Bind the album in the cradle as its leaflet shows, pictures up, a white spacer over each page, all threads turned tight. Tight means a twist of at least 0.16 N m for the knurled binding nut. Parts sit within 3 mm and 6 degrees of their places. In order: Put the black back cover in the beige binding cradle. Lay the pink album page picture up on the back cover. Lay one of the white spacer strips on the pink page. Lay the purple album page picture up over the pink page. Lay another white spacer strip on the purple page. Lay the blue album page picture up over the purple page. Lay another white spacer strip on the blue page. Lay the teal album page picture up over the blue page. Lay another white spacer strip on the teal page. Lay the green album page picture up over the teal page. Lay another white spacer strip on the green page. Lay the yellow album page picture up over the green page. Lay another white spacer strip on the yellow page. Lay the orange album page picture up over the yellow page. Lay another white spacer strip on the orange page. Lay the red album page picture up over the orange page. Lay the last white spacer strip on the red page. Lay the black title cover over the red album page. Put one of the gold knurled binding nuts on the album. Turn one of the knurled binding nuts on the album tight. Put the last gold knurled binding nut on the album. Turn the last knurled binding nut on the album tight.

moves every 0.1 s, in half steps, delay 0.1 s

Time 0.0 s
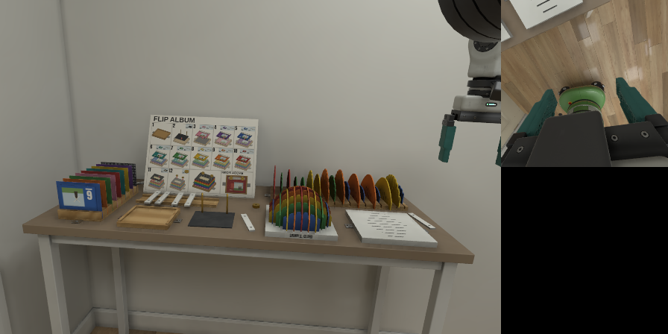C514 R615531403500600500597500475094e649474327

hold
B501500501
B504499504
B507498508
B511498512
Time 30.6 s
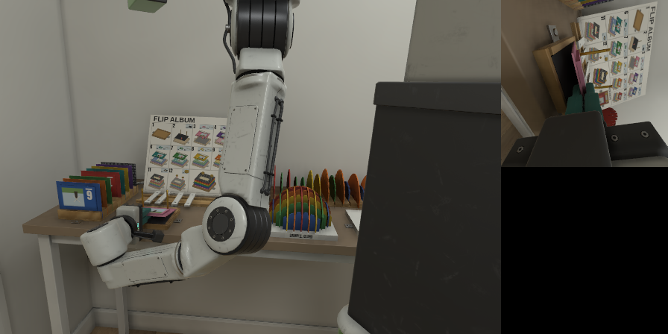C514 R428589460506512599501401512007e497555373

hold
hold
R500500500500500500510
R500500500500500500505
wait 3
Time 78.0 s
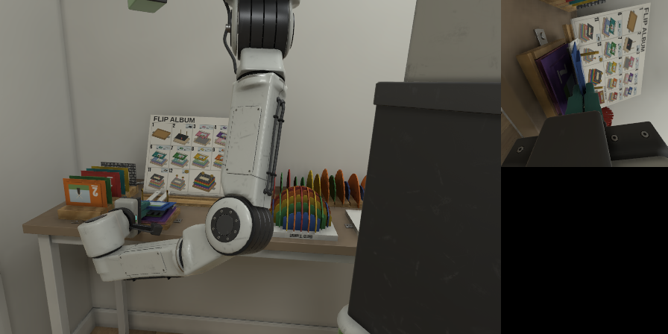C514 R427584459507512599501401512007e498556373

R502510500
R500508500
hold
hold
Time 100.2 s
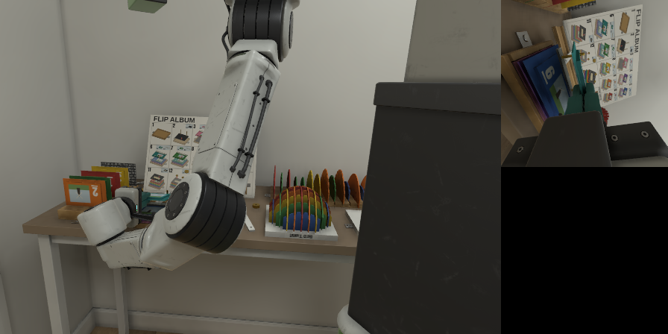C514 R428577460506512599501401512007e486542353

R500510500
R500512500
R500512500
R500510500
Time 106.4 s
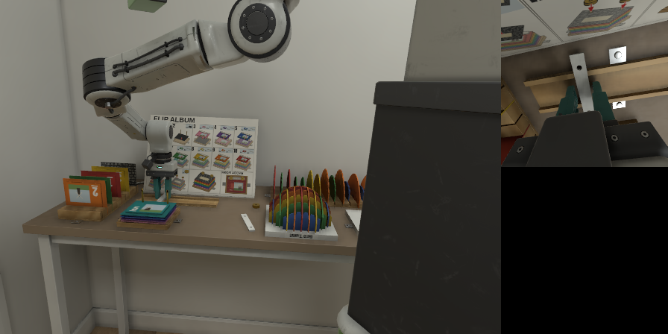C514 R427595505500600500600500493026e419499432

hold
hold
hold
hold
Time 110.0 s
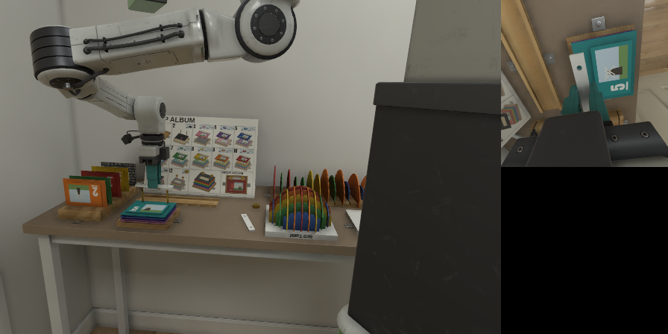C514 R429575477500600500493500400017e414488401

R500508500
R500510500
R502510500
R502512500
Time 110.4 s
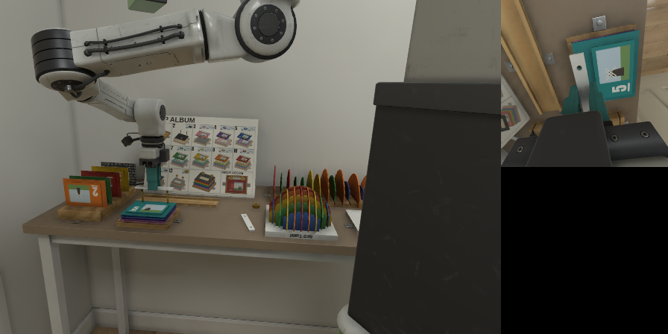C514 R429577477500600500493500400017e414489401

R500512500
R500512500
R500510500
R500510500
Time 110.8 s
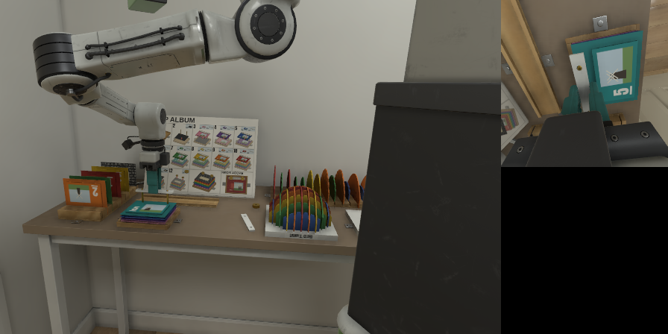C514 R429580477500600500493500400017e414491402

R500510500
R502512500
R502512500
R500512500
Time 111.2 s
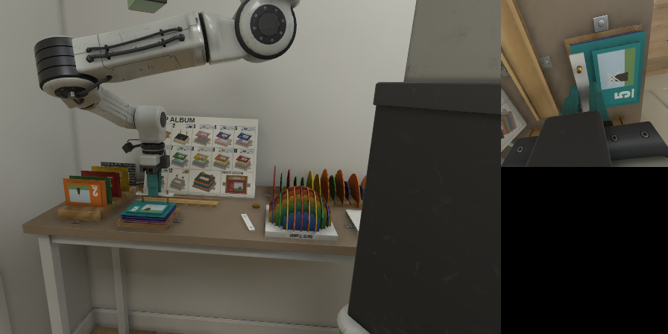C514 R429582477500600500493500400017e414492402

R500510500
R500510500
R500510500
R500512500
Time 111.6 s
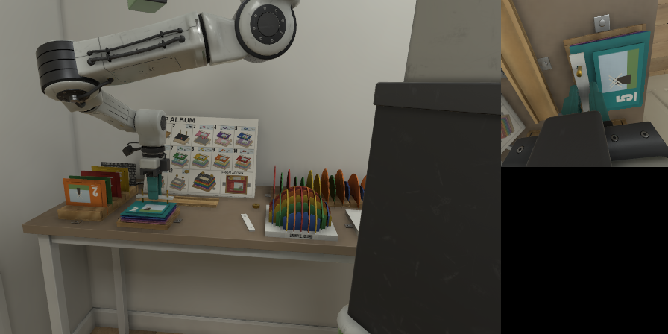C514 R429584477500600500493500400017e415494402

R500512500
R500512500
hold
hold
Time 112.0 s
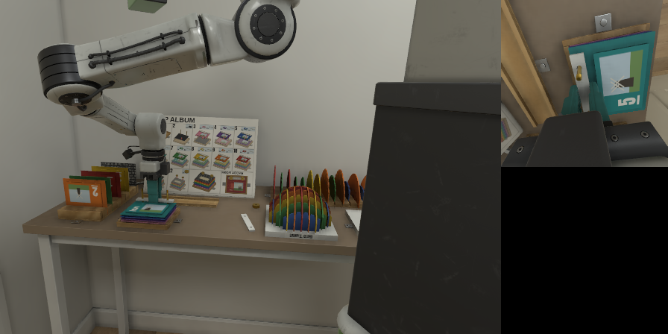C514 R429587477500600500493500400017e415496403

hold
hold
R502500500500500500510
R502500500500500500509
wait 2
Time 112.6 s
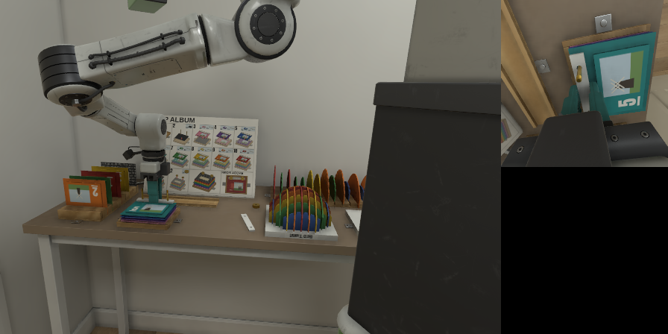C514 R429587477500600500493500400022e415496403

R500498500
R500490500
R500480500
R500466498
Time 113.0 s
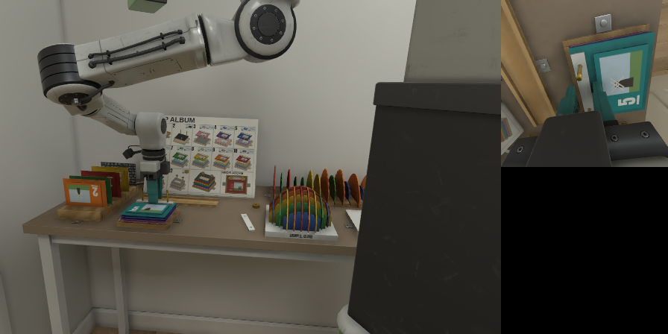C514 R429586477500600500493500400026e415496403

R500454498
R500450500
R500454500
R500470500
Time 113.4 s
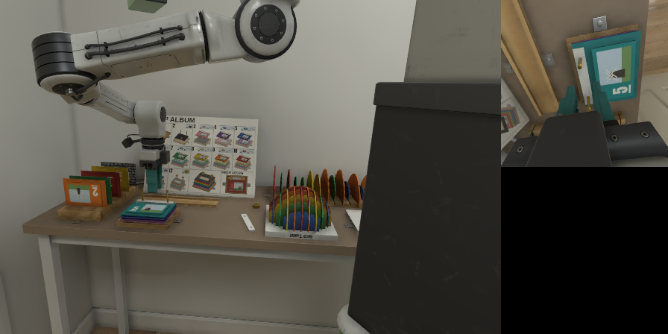C514 R429577477500600500493500400026e414491401

hold
hold
hold
R496488499500500500490e498488500
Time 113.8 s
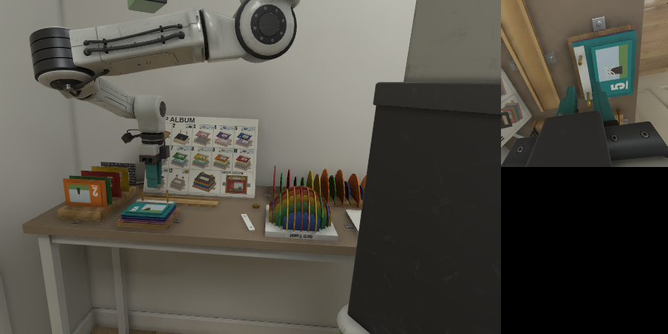C514 R429574477500600500493500400026e414489401

R488474501e497480495
R467466502e496474493
R445466501e501492485
R420468501e504510483
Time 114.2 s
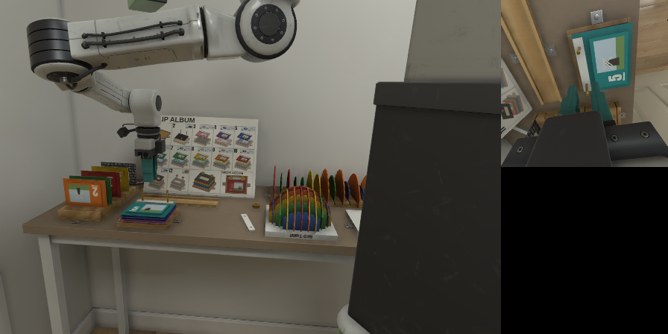C514 R424569478500600500493500400018e413485400

R406474503e502506491
R396476503498500500500e499494502
R395476501e497486511
R395476501
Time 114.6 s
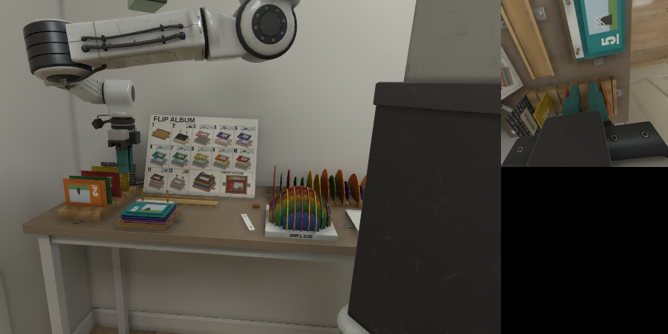C514 R404563478500600499493499400016e413486398

R397476501e498506519
R409482500498498500500e499512523
R426492500
R449506500
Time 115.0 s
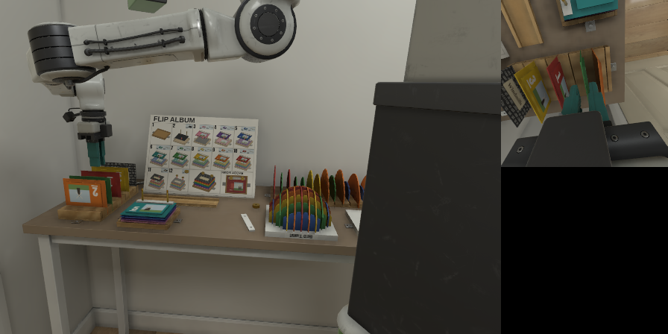C514 R384559478501600498494498400016e413486402

R473518500
R490516500
R498506500
hold
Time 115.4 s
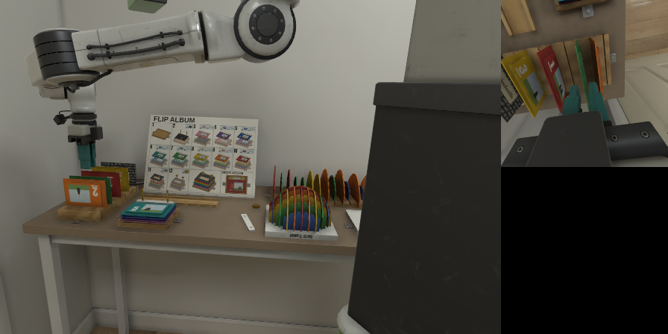C514 R379562478500600498494498400016e413487406

hold
R500524500
R500546500
R500556500498502500500
R500548500
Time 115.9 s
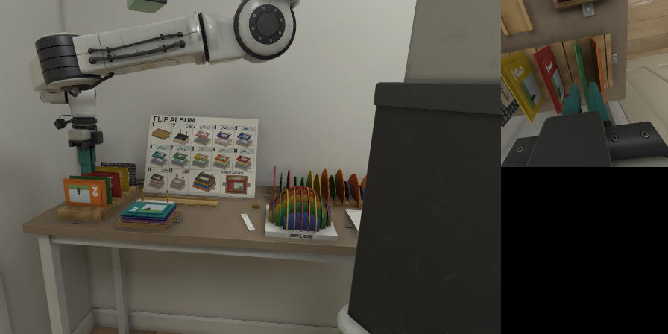C514 R379567478500600498494498400016e414490406

R500538500
R501526498
R500512500
R500504500
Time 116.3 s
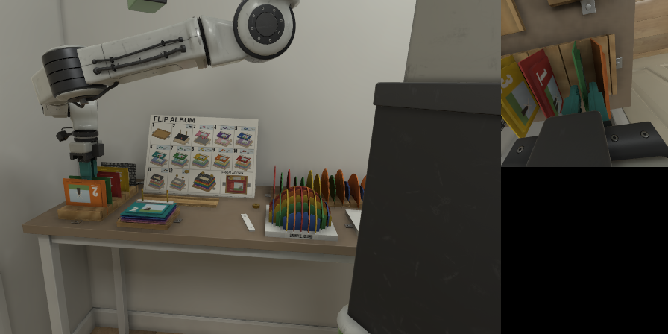C514 R379575478500600497493497400016e415495408

hold
R502500500500500500484
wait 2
R500498500
hold
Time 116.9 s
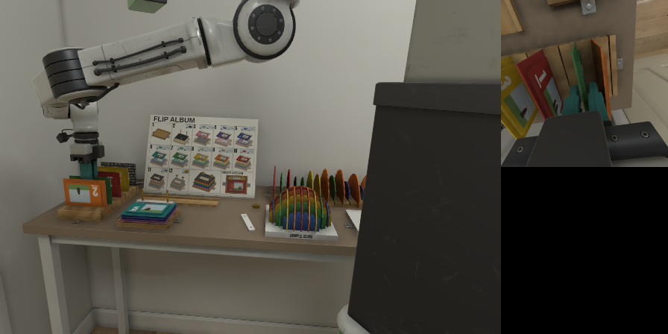C514 R379576478500600497493497400016e415495408

hold
hold
hold
hold
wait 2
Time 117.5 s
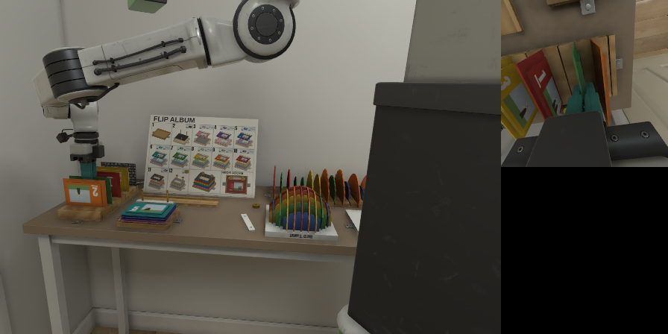C514 R379576478500600497493497400007e415495408

hold
R500488502
R500478502e497484495
R500462502e495472489
R500450500504500499500
R504440501514500499500
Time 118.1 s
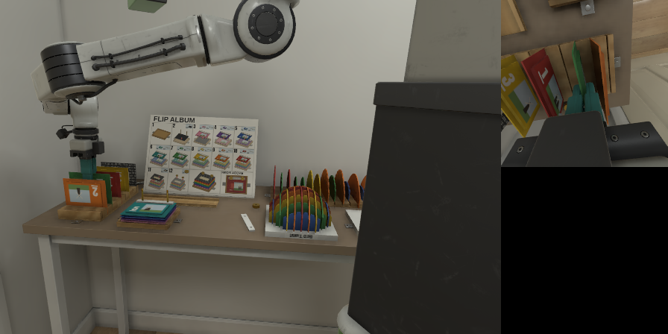C514 R379572478500600497493497400007e414492408

R511436501524496498500
R524438498534486496500
R536440497543472491500
R544450493546454485500e532532395
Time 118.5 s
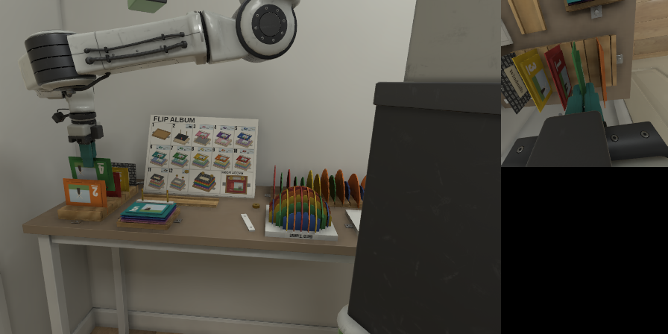C514 R381559478500599512497512401007e415490396

R545462491542442477500e539540406
R545472491538436470500e544550419
R545478489535436465500
R544482487534438461500
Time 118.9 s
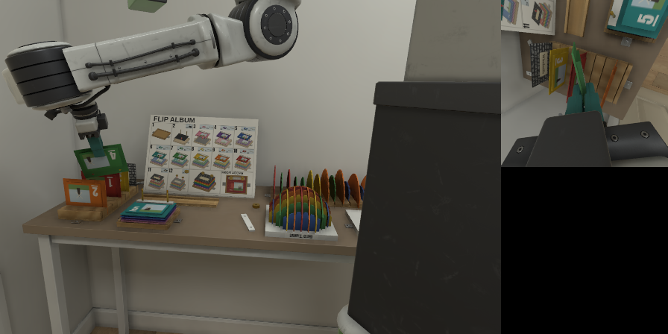C514 R390550477503591542537538416007e422498376

R542486487533438457500
R542488488531440451500e566566449
R542492486530444447500e569564456
R543494483528448446500
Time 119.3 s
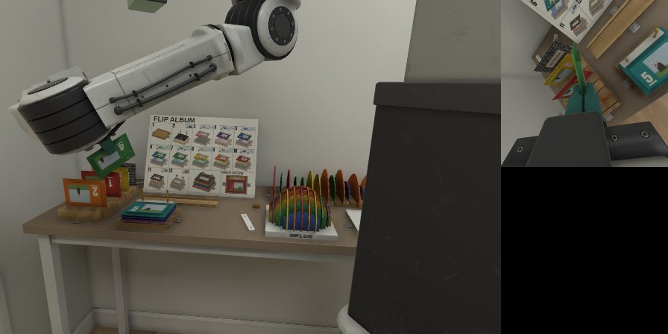C514 R399547474504577564580536452007e435512364

R543496483527450442500
R541500484528452438500
R541502482527456436500e586566483
R541504482525460434500e586560489
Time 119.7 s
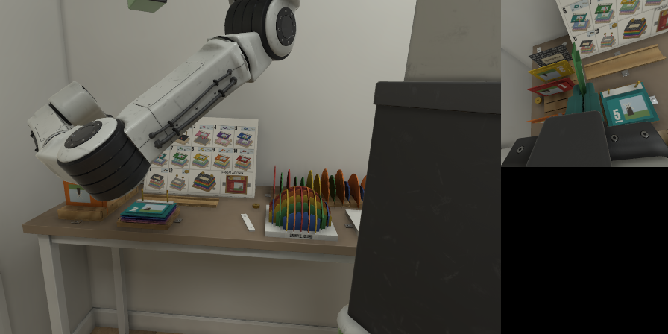C514 R408546470506559580600503491007e452526357

R538508480524464430500e589556494
R539512482523466428500e589554503
R538518480523470426500e590548507
R538524480523474426500e585542510
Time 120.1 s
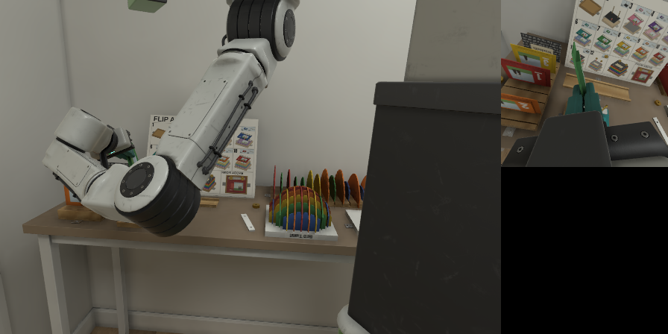C514 R416548466506540591588454514007e471538356

R534530479523478424500e579536511
R533542482520482421500e572530515
R531552482518486421500e562524516
R525562486512488431500e544516512
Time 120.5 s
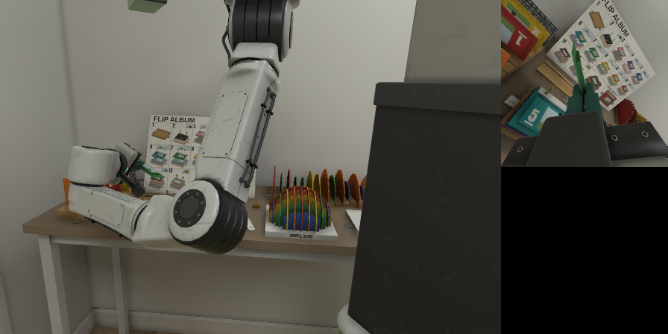C514 R424554462507521598547413516007e488546359

R517568487506492441500
R511560493500494459500
R505546497498498476500
R502524500
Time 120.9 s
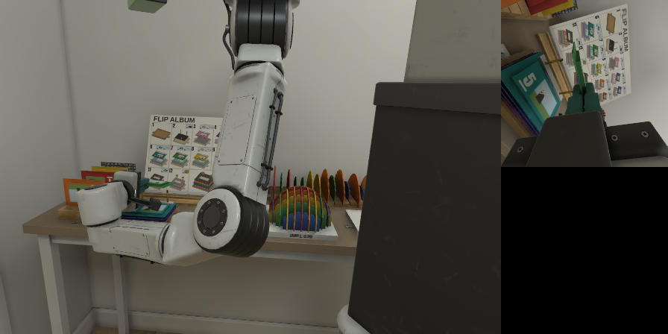C514 R428567460507512599505401512007e495549361

R500508500500500498500
R500500500
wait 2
R500502500
R500504502
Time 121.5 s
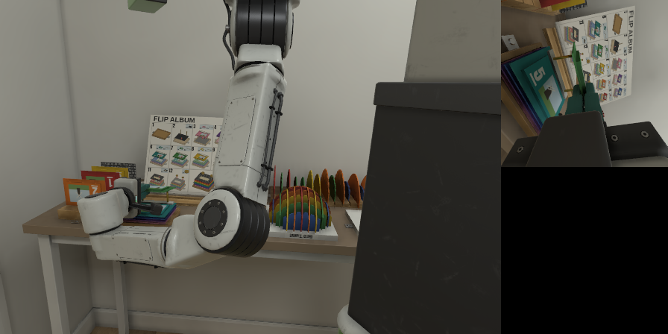C514 R428571460507512599501401512007e495550362

R500506502
R500510500
R500512500
R500512500
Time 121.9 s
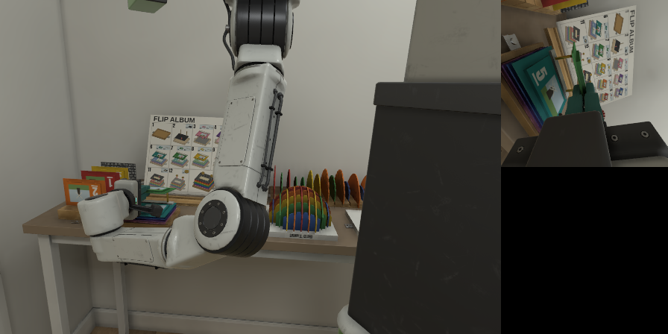C514 R428572460507512599501401512007e495550362

R500510500
R500510500
R500512500
R500512500
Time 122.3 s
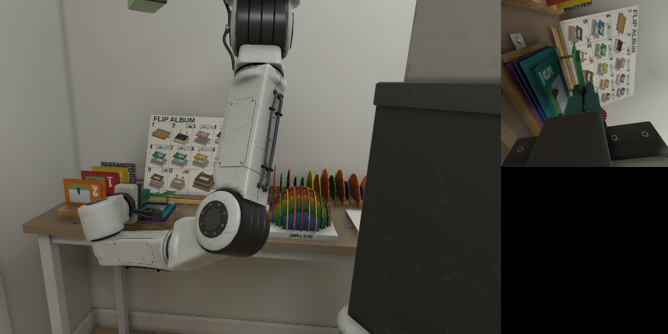C514 R428575460507512599501401512007e495551363

R500512500
R500510500
R500512500
R500512500
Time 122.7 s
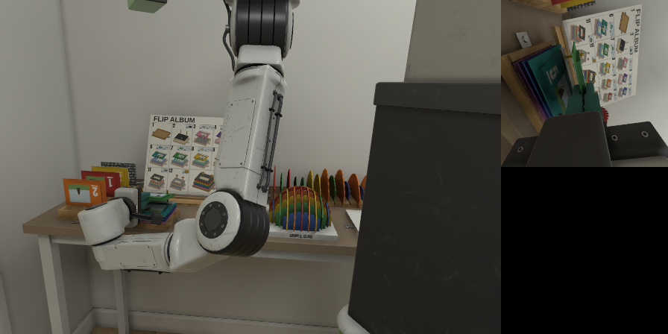C514 R428577460507512599501401512007e495551364

R500510500
R500510500
R500512500
R500512500
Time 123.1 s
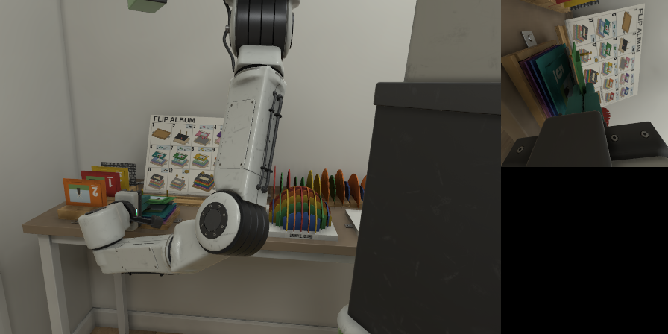C514 R428580460507512599501401512007e495552365

R500510500
R500510500
hold
hold
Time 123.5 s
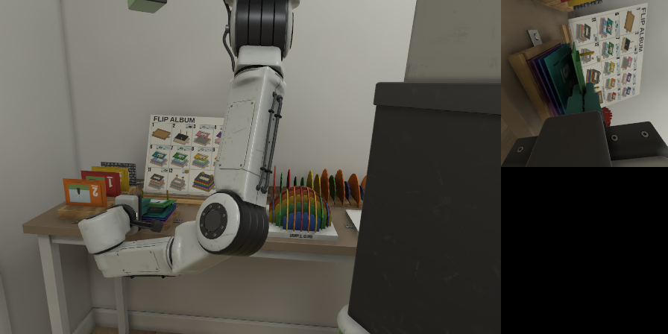C514 R428582460507512599501401512007e495552366

hold
R500498500500500500510
R500500500500500500505
hold
hold
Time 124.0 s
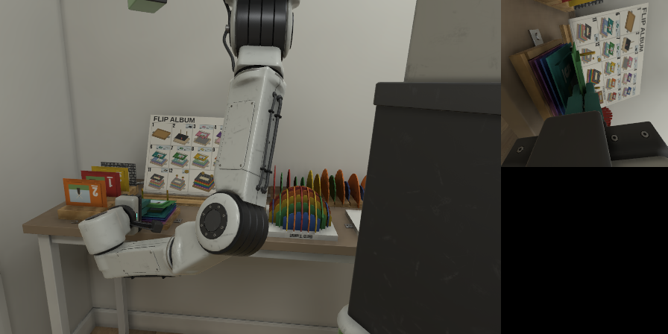C514 R428582460507512599501401512007e495552366

hold
hold
hold
hold
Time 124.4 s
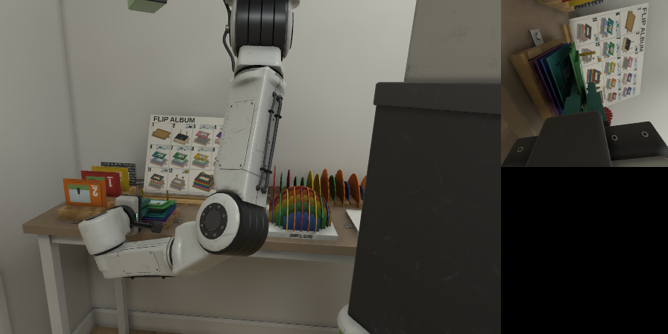C514 R428582460507512599501401512012e495552366

R501498498
R500498490
R499500480
R497500470
R497498464
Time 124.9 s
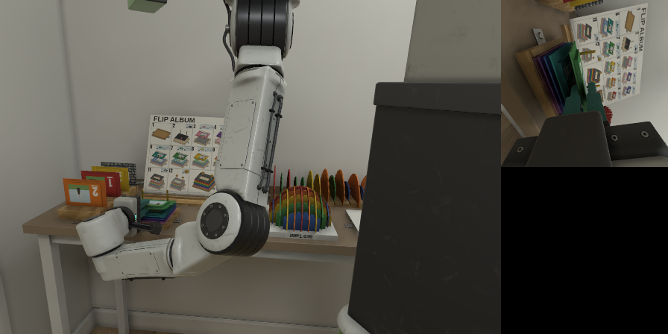C514 R428582457507512599501401512012e495552366

R497498462
R498500467
hold
R499500496
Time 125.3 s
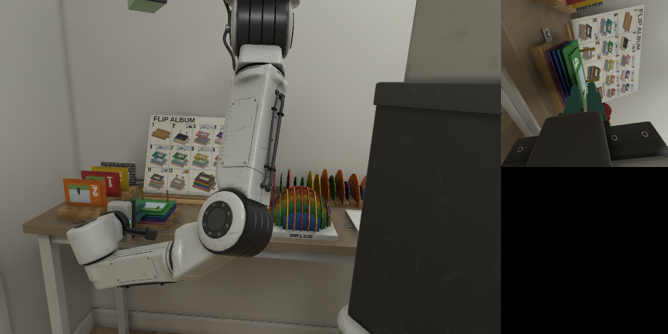C514 R427582450507512599501401512012e496550363

R500500500
hold
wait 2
R498490500494500499514
R497480505484500500500
